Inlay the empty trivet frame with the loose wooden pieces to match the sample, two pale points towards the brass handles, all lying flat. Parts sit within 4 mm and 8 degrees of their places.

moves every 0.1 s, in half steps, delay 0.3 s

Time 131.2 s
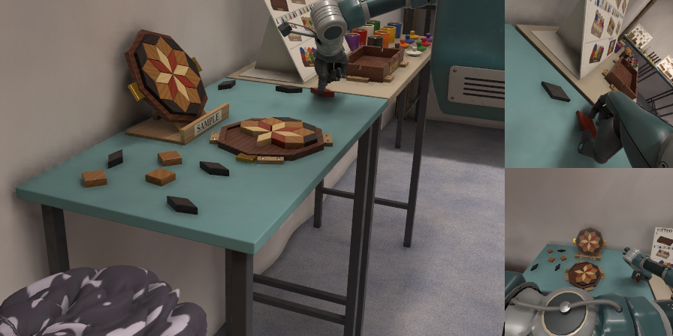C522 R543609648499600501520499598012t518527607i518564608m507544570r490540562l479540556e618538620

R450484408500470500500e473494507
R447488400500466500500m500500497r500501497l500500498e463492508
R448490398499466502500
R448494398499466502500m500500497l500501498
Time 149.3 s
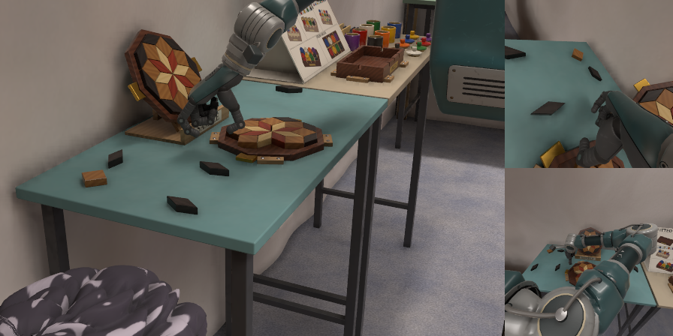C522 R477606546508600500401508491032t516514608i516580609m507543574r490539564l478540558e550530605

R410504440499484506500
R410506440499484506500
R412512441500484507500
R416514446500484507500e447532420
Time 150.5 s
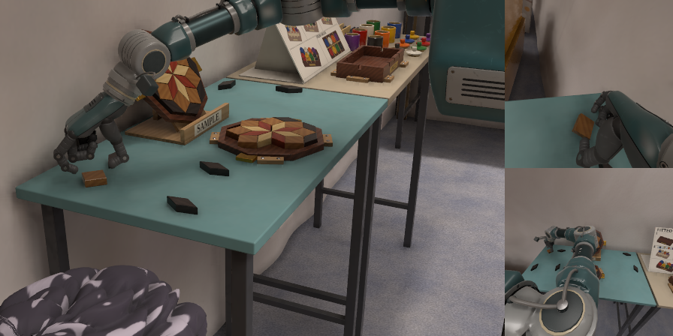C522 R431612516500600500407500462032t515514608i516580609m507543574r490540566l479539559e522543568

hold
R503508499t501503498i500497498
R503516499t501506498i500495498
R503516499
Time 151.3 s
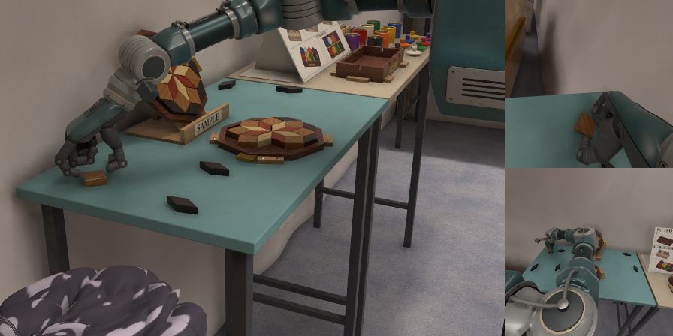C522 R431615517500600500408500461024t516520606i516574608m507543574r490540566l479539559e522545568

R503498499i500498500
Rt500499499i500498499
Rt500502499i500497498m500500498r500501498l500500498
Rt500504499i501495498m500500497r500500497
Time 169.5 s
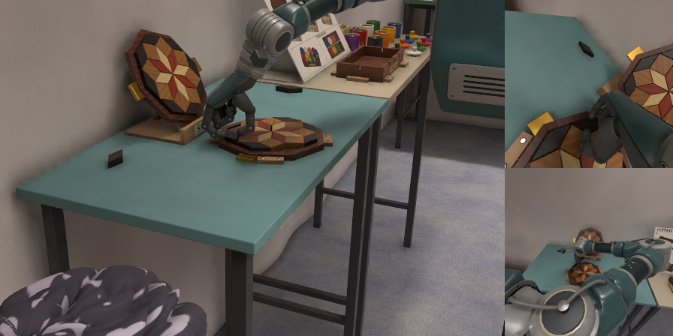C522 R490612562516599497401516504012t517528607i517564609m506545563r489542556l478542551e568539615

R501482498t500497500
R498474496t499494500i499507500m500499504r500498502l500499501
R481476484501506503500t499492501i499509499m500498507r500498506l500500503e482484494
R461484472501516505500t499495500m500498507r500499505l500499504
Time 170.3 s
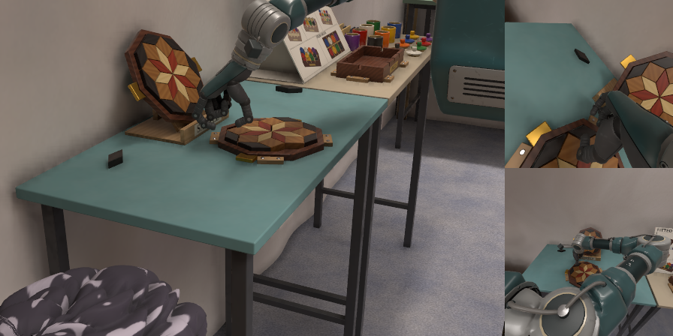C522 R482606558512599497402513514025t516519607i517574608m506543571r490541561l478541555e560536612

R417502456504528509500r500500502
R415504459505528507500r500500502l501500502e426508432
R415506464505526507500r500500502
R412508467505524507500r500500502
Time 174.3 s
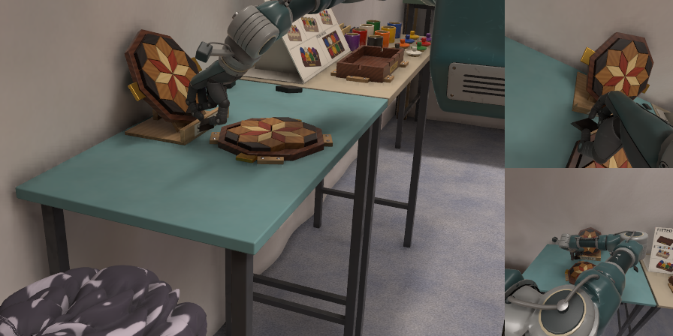C522 R481605567498600498429500570012t518528607i517564608m507545563r490542556l478541551e559538611

R517504522501502498500
hold
hold
hold
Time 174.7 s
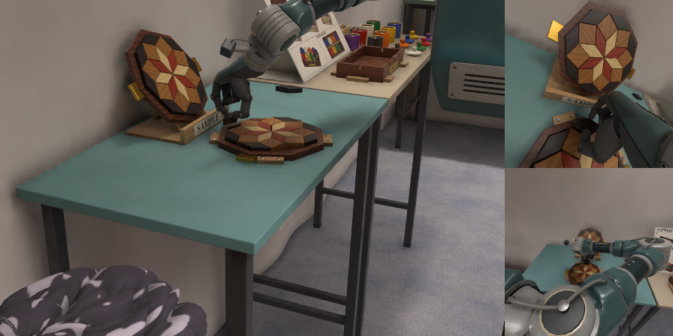C522 R490607579498600498431500572012t518528607i517564608m507545563r490543556l478541551e569538616

R499506497500498500500
R499512497
R499516497
R501516498
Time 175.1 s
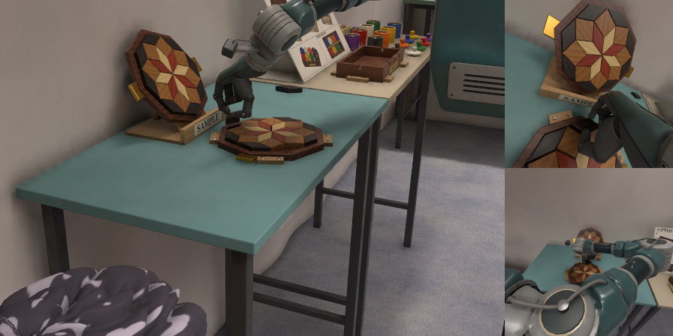C522 R490607579499600498431500573012t518528607i517564608m507545563r490543556l478541551e569538616

R505512496
R505506496500500500500
R504502498494500494500
R501504498488500488500
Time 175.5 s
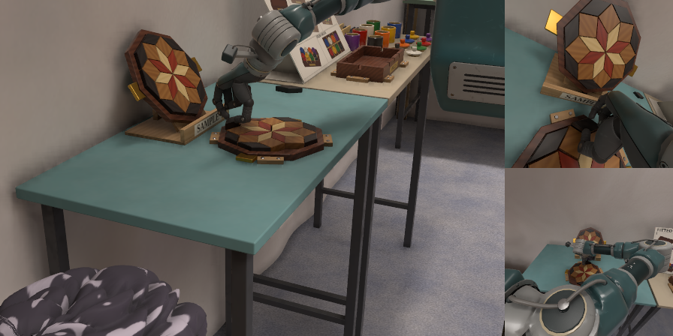C522 R490610579499600498431501572012t518528607i517564608m507545563r490543556l478541551e569540615

R497504501485500486500t498504497l500501500
R498506499485500486500
R498502499491500492500
hold
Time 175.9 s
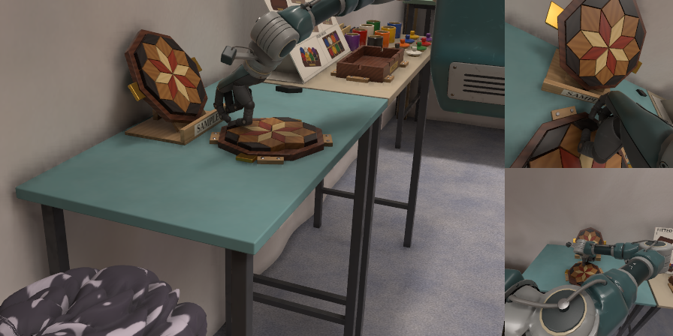C522 R490612579504600492431508572012t518528607i517564608m507545563r490543556l478541551e569540615

hold
R501498498500500500500t499503499i501494497
Rt500501499i501498499
R501494498t500499500i500501500
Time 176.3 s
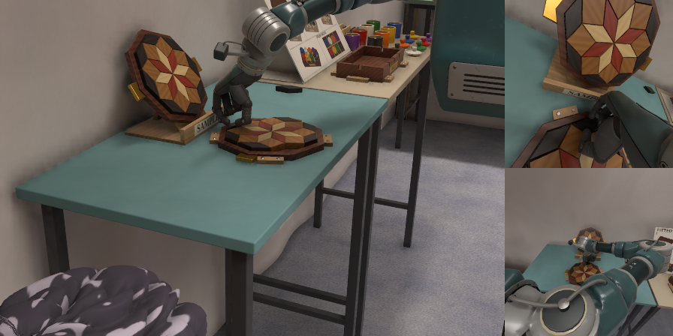C522 R490612579509599487432516571012t517528607i517564608m507545563r490543556l478542551e569540615

R501490498t500498500i500502500
R502480497t500497500i500503500e500488500
R502472501t499494500i499506500m500499504r500498502l500499501e505482503
R501468522500502500500t499493501i499508500m500498507r500498506l501498505e515482506
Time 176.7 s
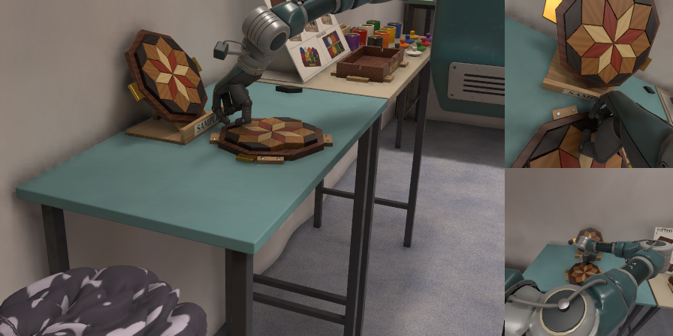C522 R490611579509599487432516571014t517526607i518566608m507545563r490543556l478542551e569539615

R498468547502504501500t499495499i499507499m500499508r500500505l501497505e524484510
R495468576503506502500t500498499m500500506r500499503l501499505
R495470596505508503500i500501499m500500505r500500502l500500503
R494476605505510503500r500500502l500500503
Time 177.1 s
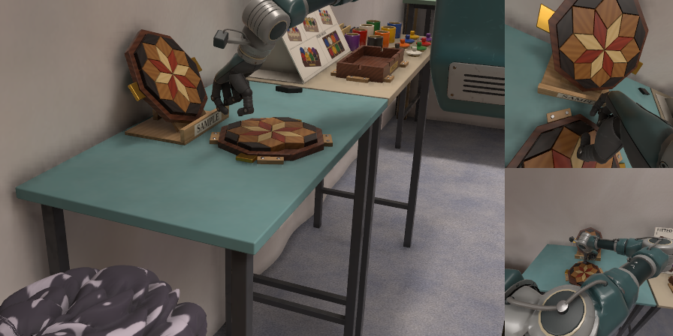C522 R490605586508599487433515572024t516519607i517574608m507543570r490541561l478539555e572536617

R494484605505510503500r500500502
R493492607507510504500r500500502e525498508
R495498608507510504500r500500502l501500501e520498505
R495500608507510504500e511500502
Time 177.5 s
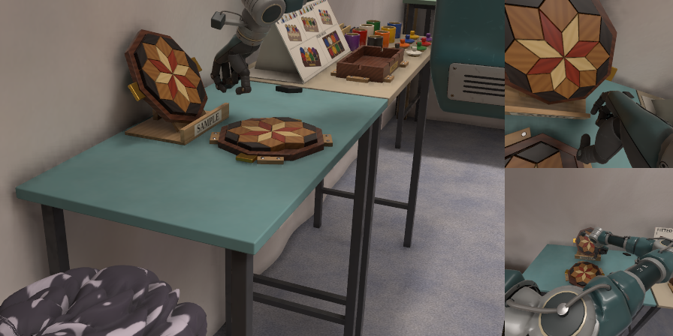C522 R488601606506599490437512577024t517519606i517574607m507543574r490541563l478539559e579534619

R493504607507510504500r500500502e502504501
R493506607507510504500e494506499
R493510607507510504500
R496516606505510503500
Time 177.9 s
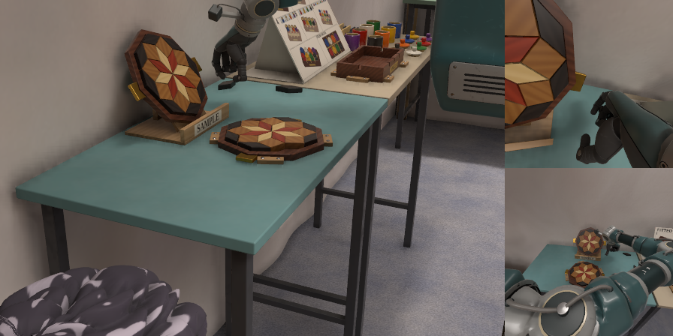C522 R486601629503600493443507581024t517519606i517574607m506543574r490541565l479539560e581534619

R496522602506508501500
R494528594508508502500
R494534582507508504500
R495532564505506503500
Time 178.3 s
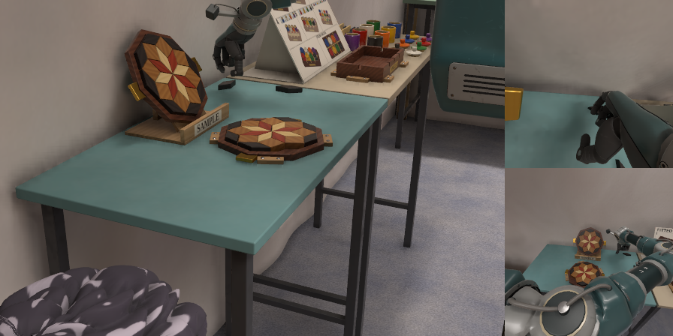C522 R484605652501600496448504585024t517519606i517574607m506543574r490541566l479539560e578537619

R497526545503504502500
R500512521
hold
R502498497
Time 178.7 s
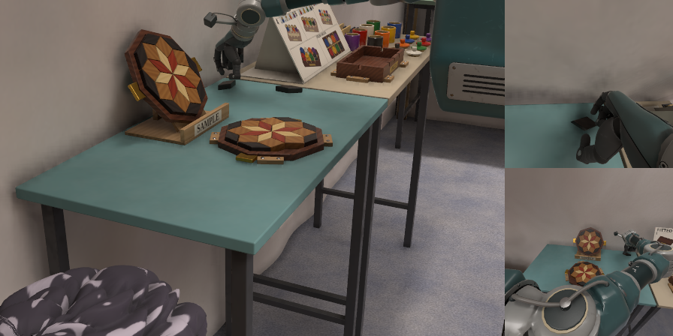C522 R483611667500600499452501588024t517519606i517574607m506543574r490541566l479539560e571542616

hold
R502502497t500502500i500498500
R500508496t500504500i500495500e489498496
R501514494e489500496
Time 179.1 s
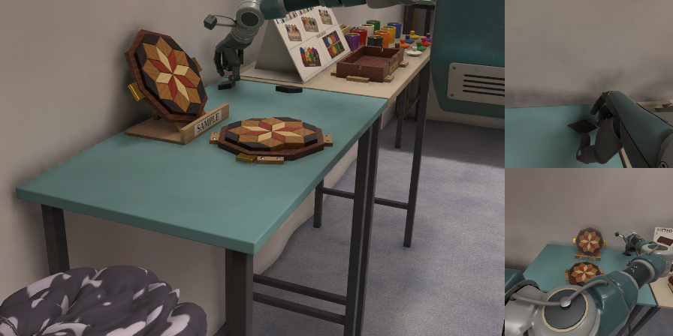C522 R483612668499600500452500588024t517519606i517574607m506543574r490541566l479539560e571542616

R500512496503500499500i500495500e491506495
R502510497i500496500
R502504497500500500500t501503500i501496500
Ri501496500
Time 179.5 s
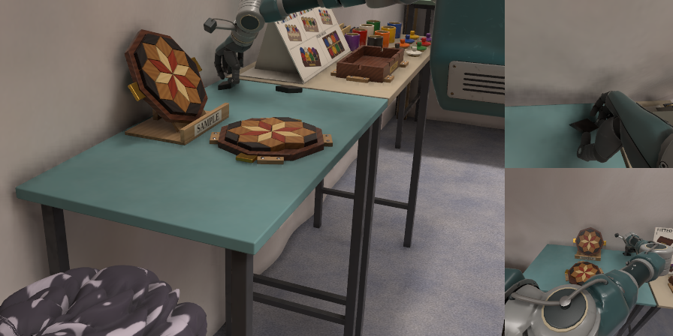C522 R483615668500600500452500588018t517523606i517569607m506543574r490541566l479539560e570542616

Rt501504500i501496500
Rt500504500i500496500
Rt500504500i500496500
Rt500500499i500499499r500500499
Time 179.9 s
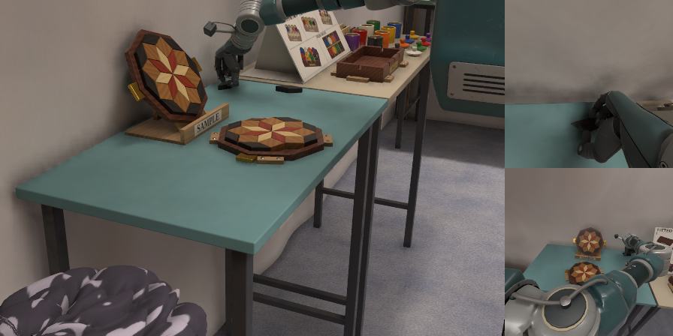C522 R483615668500600500452500588013t517526606i518564607m507543574r490541566l479539560e570543615

Rt500503498i501496498m500500498r500500498l500500498
R502496497t500505497i501494497m500500497r500500497
R502474497m500500497r500500497l500500497
R502456492m500500497r500500497
R512456472500506500500t500504498m500500497r500500497l501501498
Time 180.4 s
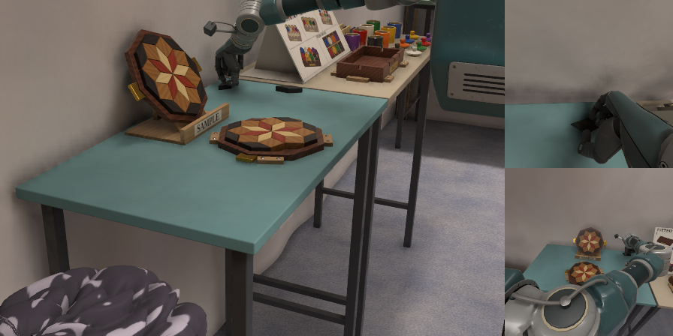C522 R483615668500600500452500588012t517527606i518564608m507543573r490541565l479539559e570543615

R521470448500512500500m500500497r500500497l501501498
R530482420499518502500
R536484403499522502500m500500497r499500497l500500498
R538488392498524499500
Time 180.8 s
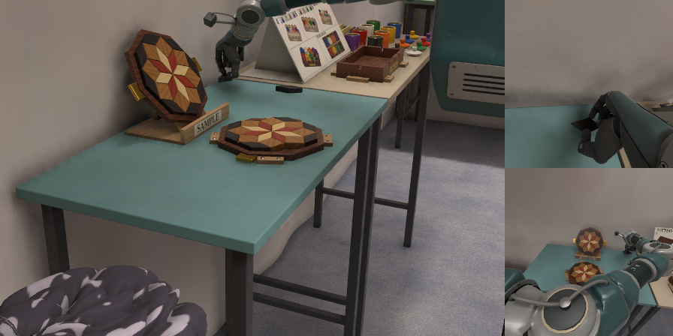C522 R484608665500600500455500589011t518528607i518564608m507543569r491541561l479540556e575539618

R532490389498522499500m500500497r500501497l500500498e516488505
R528494389498522499500
R528498389498522499500m500501498l500501498
R524498387498522499500
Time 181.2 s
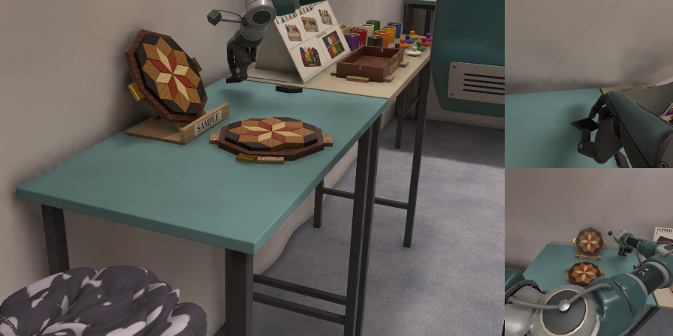C522 R492605645499600500469499595011t518528607i518564608m507543566r490540558l479540553e583536620

R523500386498520499500m500501499r499501499
R520502387498520499500e466502491
R517506387498520499500e454504487
R514508392498518499500e451506485
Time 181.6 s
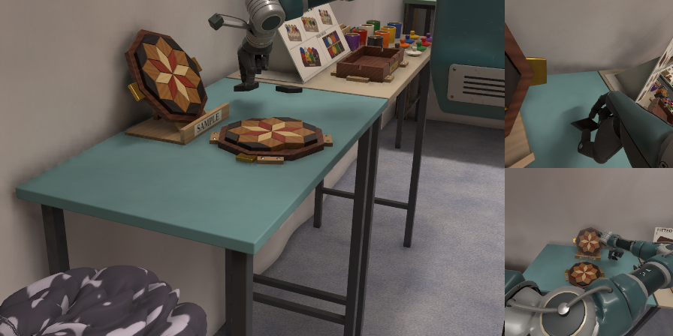C522 R497604622498600500484500599012t518528607i518564608m507544563r490541557l478541551e580537619

R514510401498514499500
R511510421498512499500
R507508441500510500500
R503504467
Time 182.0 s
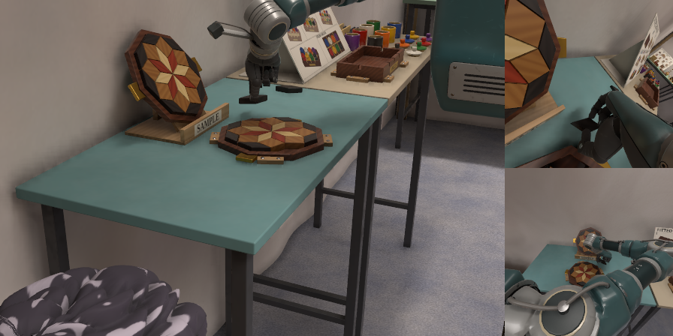C522 R501606600497600500497500600012t518528607i518564608m507544563r490542556l478541551e571538616

hold
hold
R501498498498500499500
hold
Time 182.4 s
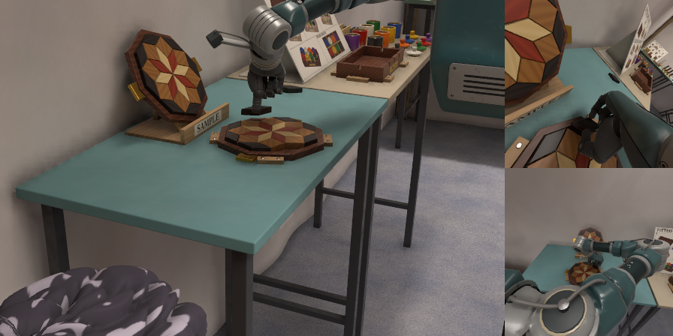C522 R502607590497600500503500600012t518528607i518564608m507544563r490542556l478541551e566540614

hold
R501512498500498500500
R501524498
R500520496t498504497r500501500
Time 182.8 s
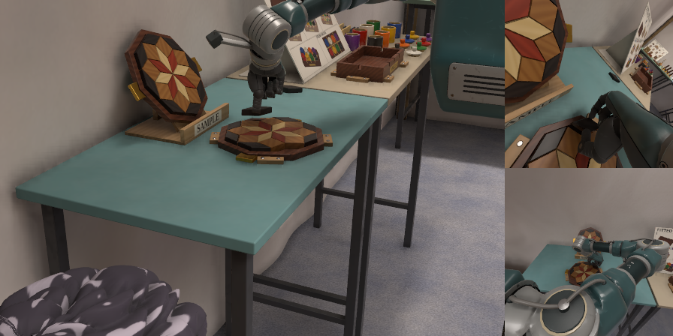C522 R502607590497600499503501600012t518528607i518564608m507544563r490542556l478541551e567540614

R501510494
R503504495493500500500
R503506499484500500500
R501506503478500501500
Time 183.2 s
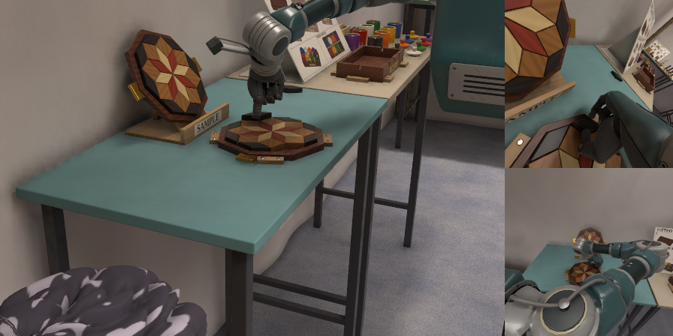C522 R502611590497600499502501600012t517528607i518564608m507544563r490543556l478541551e566542614

R502504501480500502500
R501502498487500502500
hold
hold
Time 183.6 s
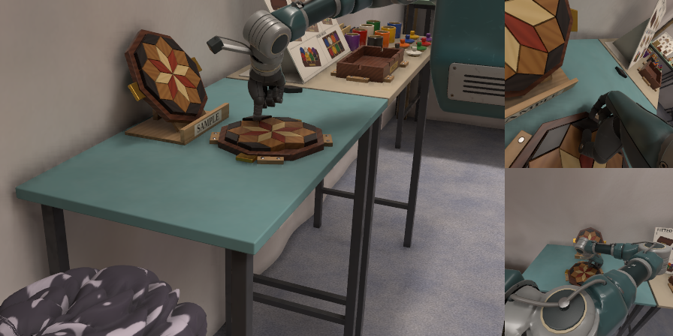C522 R502612590497599488502513599012t517528607i518565608m507544563r490543556l478541551e571542616

R501498498
Rt500503499i501495498
Rt500501499i500498499
R501496498t500499500i500501500
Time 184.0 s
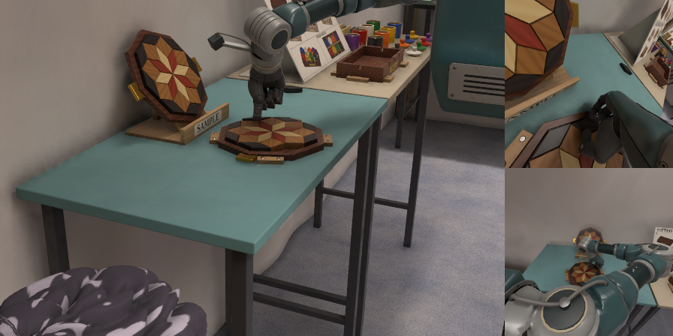C522 R502612590497599484502516599012t517528607i518565608m507544563r490543556l478541551e572542616

R501494498t500498500i500502500
R501490498t500497500i500502500
R502482497t499494500i499506500m500499504r500498502l500499502
R502474501t500493501i499508500m500499507r500499504l500498505
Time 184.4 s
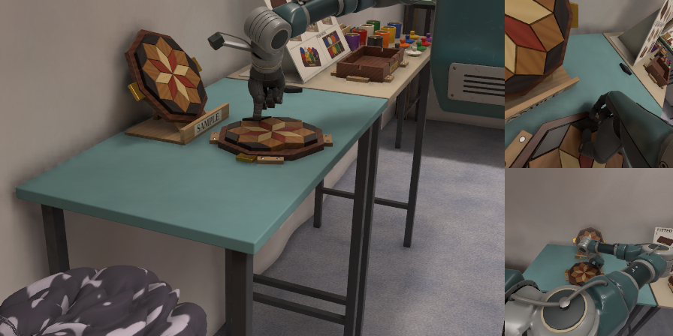C522 R502612590497599484502516599014t517526607i518566608m507544563r490543556l478541551e572542616

R507476520501498498500t500495500m500499507r500497505l500499504e513480505
R515484546503494495500m500500506r500499506
R524490570504492493500i500501499m500500504l501500502
R528492586507492492500m500500503r500501503
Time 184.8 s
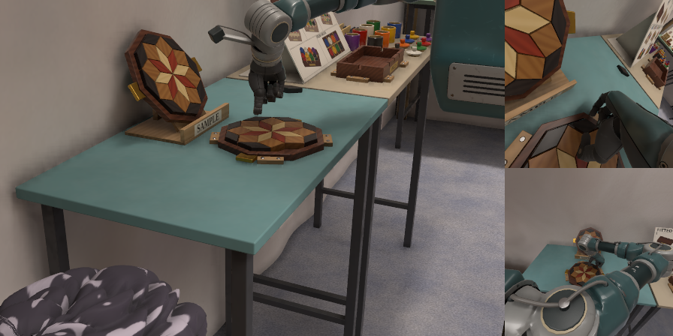C522 R503608592497599484502516599023t516520607i517573608m507543569r490541560l478540555e573540617

R529494593508492491500r500500502l500500502
R529498593508490491500r500500502l500500502
R529502593507490492500e546490508
R530504592508490493500
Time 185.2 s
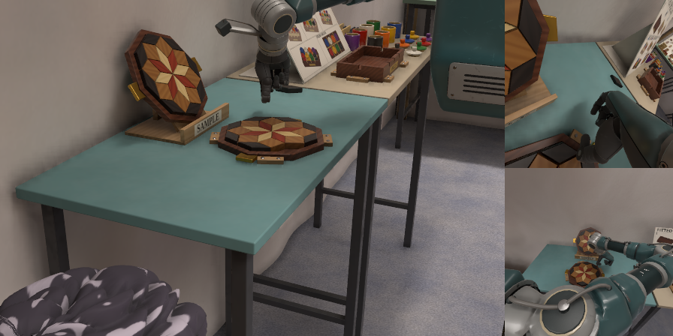C522 R508606609504599488497512599024t516519607i517574607m507543574r490540565l478540557e583538620

R530502592510490492500l501500501
R532504593510490492500
R529506593508492493500l500499501
R530510592508492493500
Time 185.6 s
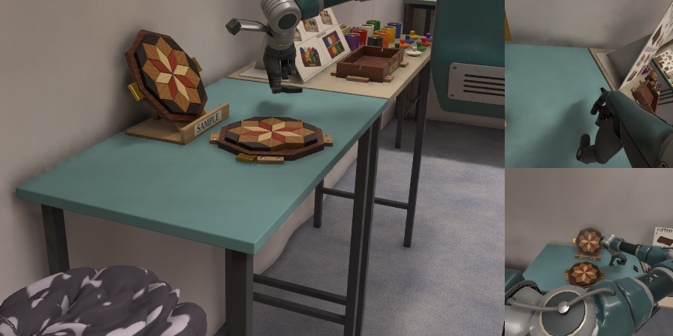C522 R514607629511599494490507599024t516519607i517574607m507543574r490540566l478540559e592536621

R528512586508492493500e518496501
R525514577508492493500
R519510562507494495500
R516510544505494496500l501500500
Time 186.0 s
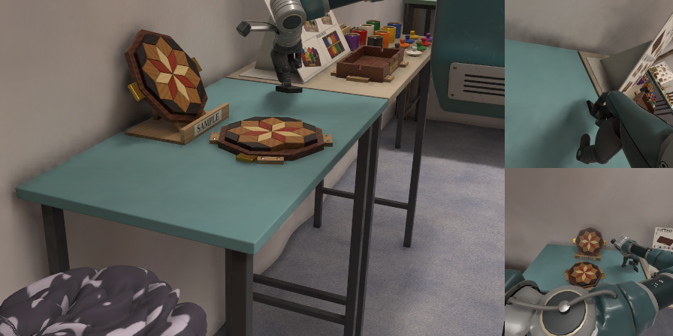C522 R520610649517599500484503599024t516519607i517574607m507543574r490540566l478539560e597537621

R510504522
hold
R500498496502500501500
hold
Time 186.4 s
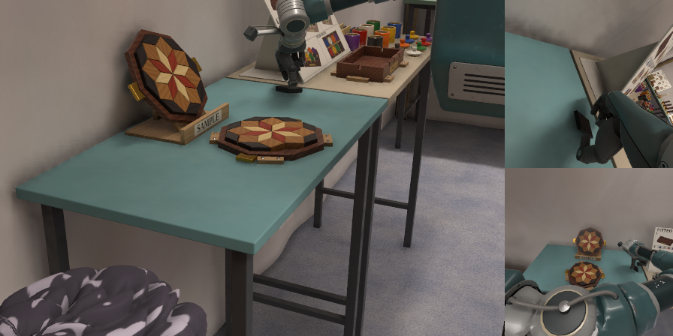C522 R523612660520598504480500598024t516519607i517574607m507543574r490540566l479539560e598537622

hold
R502506497t500502499i500498500
R502514497t500504499i500495500
R500516496500502500500t500504500
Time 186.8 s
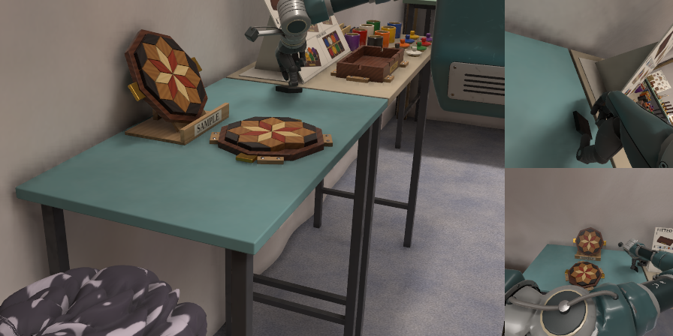C522 R523612660519598504480500598024t516519607i517574607m507543574r490540566l479539560e598537622

R499510497i500495500
Rt501503500i501495500
Ri501495500
R502498497t501503500i501495501
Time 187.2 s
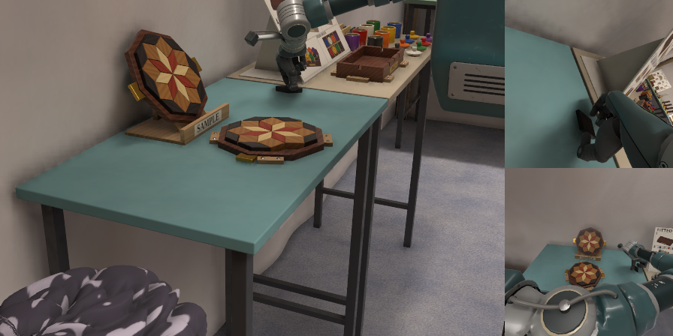C522 R523615660519598504481500598017t516523607i517568607m507543574r490540566l479539560e597538621

Rt500503500i500496500
Rt500503500i500495500
Rt500500499i500498499
Rt500503498i501496498m500500499r500500498l500500498
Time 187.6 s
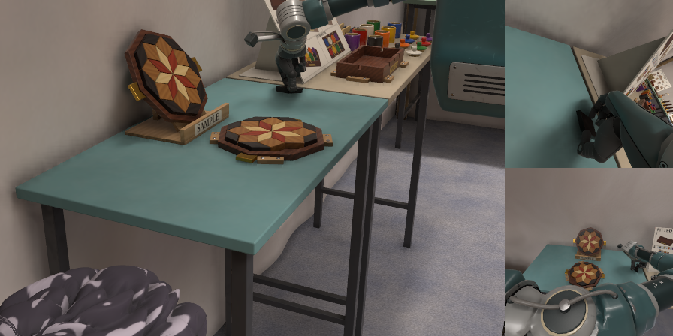C522 R523615660519598504481500598012t517526607i518564608m507543574r490540566l479539560e598538621

R501496498t500505498i501494497m500500497r500500497
R501476498i501494497l501500497
R500456493m500500497r500500497
R498460471500496500500t500505497m500500497r500500497l501501497
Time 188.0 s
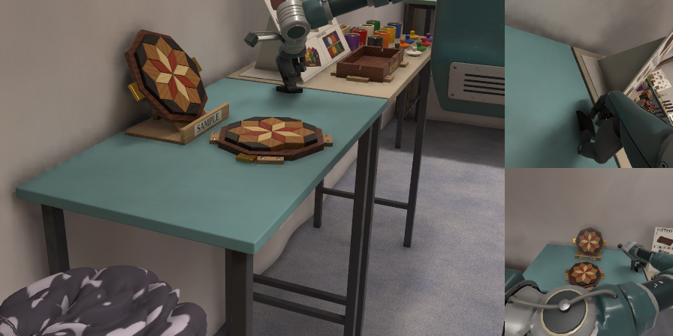C522 R523615660519598504481500598012t518527607i518564608m507543573r490540565l479539558e598538621

R497476445500492500500m500500497r500500497
R496486419500488500500
R496486400500486500500m500500497r500500497l500500498
R494488392500484500500e502492501
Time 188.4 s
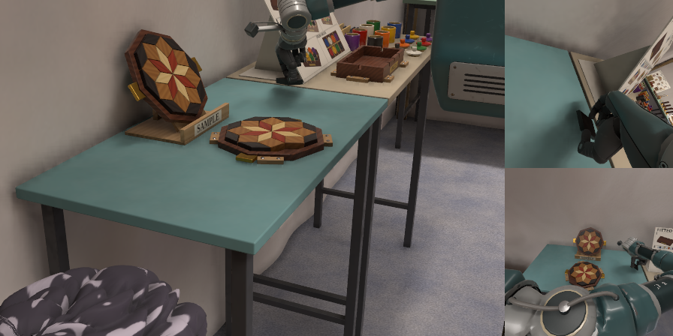C522 R523608654519598505478500598011t518527607i518564608m507543569r490540561l479540555e600536622

R494490392500484500500
R494494392497484501500t499504497m500500497r500501498l500501498
R494496392497484501500
R494496392498486499500
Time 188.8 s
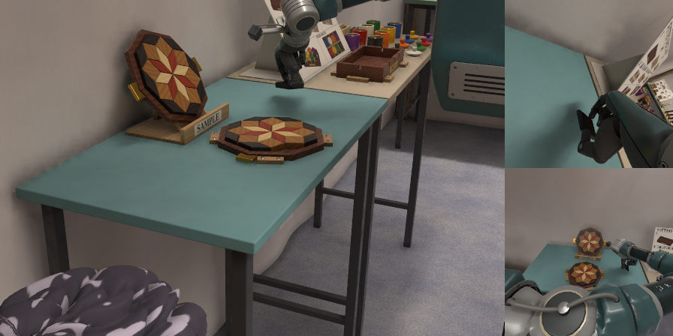C522 R522605633518598507467499595011t518527607i518564608m507543566r490540559l479540553e601535622

R494496392500486500500m500501499r499501499l500501499e465498500
R495496390500484500500
R495496393498484499500
R495498393498484499500m500501500r500502499
